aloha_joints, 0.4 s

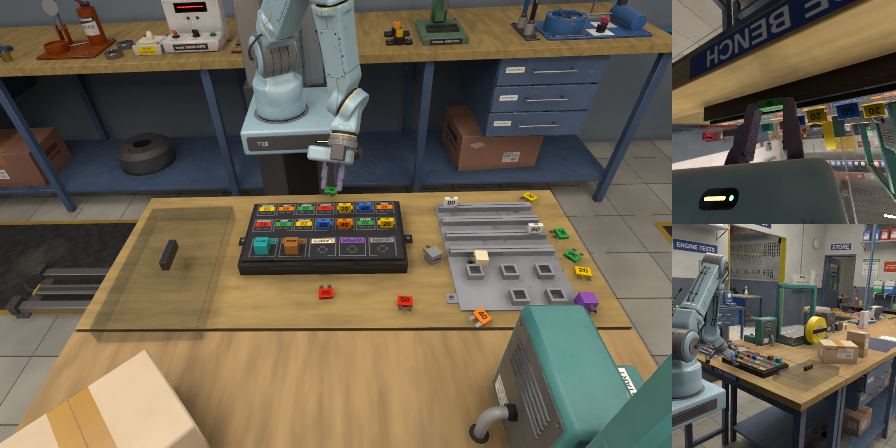R joints -27 40 11 139 72 -46 1, 436 167 908, 55 -17 -82, 27 96 -2, 26. Torso joints 586. Base. Camera 1229 185 1485, -75 -3 -66, 1 100 -5
[-0.477, 0.691, 0.187, 2.422, 1.252, -0.799, 0.019, 0.37, 0.586, 0.000, 0.000, 0.000]

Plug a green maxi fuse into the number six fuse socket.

[-0.638, 0.666, 0.002, 2.421, 1.187, -0.678, -0.690, 0.23, 0.585, 0.000, 0.000, 0.000]
